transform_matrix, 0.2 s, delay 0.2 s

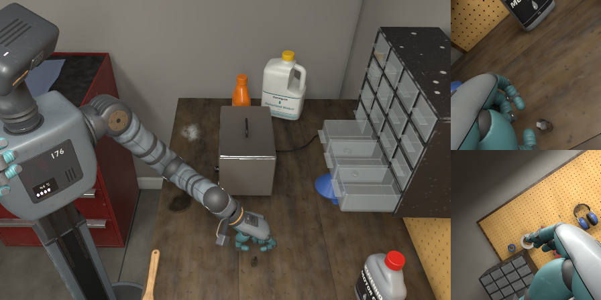R 349 -109 655, -19 98 -10, 89 21 41, 96, tips 15 -12 123, 21 106 124, 4 106 125, -13 107 122, -28 104 102. L 446 330 67, 0 -1 -100, -71 -71 0, 16, tips 17 -25 106, 17 -69 108, 6 -43 74, -10 -41 66, -22 -39 60. Camera 808 -135 968, -53 52 -67, 70 72 0
right matrix: -0.425 0.886 -0.188 0.349 0.011 0.212 0.977 -0.109 0.905 0.413 -0.100 0.655; gripper: 0.096; thumb: 0.015 -0.012 0.123; index: 0.021 0.106 0.124; middle: 0.004 0.106 0.125; ring: -0.013 0.107 0.122; little: -0.028 0.104 0.102
left matrix: 0.708 -0.707 -0.001 0.446 -0.707 -0.707 -0.006 0.330 0.004 0.005 -1.000 0.067; gripper: 0.016; thumb: 0.017 -0.025 0.106; index: 0.017 -0.069 0.108; middle: 0.006 -0.043 0.074; ring: -0.010 -0.041 0.066; little: -0.022 -0.039 0.060

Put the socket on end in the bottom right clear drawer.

left matrix: 0.707 -0.707 0.002 0.445 -0.707 -0.707 -0.004 0.330 0.004 0.001 -1.000 0.059; thumb: 0.017 -0.024 0.106; middle: 0.006 -0.044 0.073; little: -0.021 -0.039 0.060
